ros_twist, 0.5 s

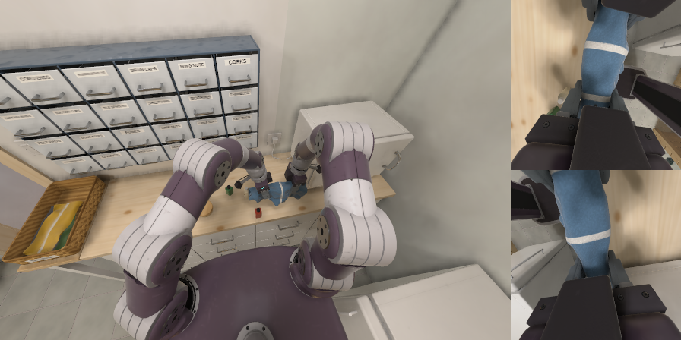R 400 -261 169, 0 7 -100, 100 -1 0, 44. L 401 -139 171, -1 -24 -97, -100 0 1, 48. Base. Head -11 52. Camera 17 -18 829, 61 -12 -78, -20 -98 0

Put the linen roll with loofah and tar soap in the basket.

right_twist: {linear: {x: 0.000, y: 0.000, z: 0.000}, angular: {x: 0.00, y: 0.00, z: 0.00}}
right_gripper: {position: 0.041}
left_twist: {linear: {x: 0.000, y: 0.000, z: 0.000}, angular: {x: 0.00, y: 0.00, z: 0.00}}
left_gripper: {position: 0.045}
cmd_vel: {linear: {x: -0.009, y: 0.044}, angular: {z: 0.000}}
head: {pan: 0.00, tilt: 0.00}
